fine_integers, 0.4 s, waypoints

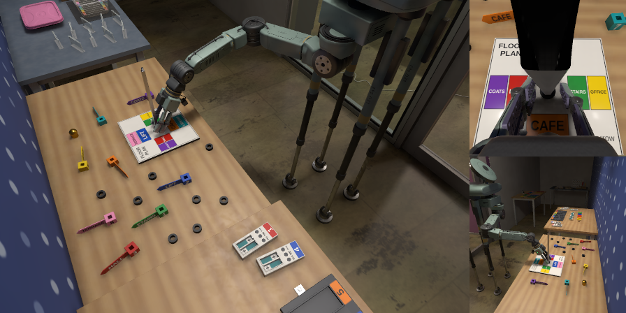R 805 -340 42, 57 -4 -82, -8 -100 0, 45. Base. Camera 1107 612 944, -38 -53 -76, -81 59 0
80454,-33957,4161,29736,-1240,9370,4514,0,0,0

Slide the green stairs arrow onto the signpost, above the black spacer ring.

78466,-33822,5364,29731,-1238,9360,4511,-1,0,0
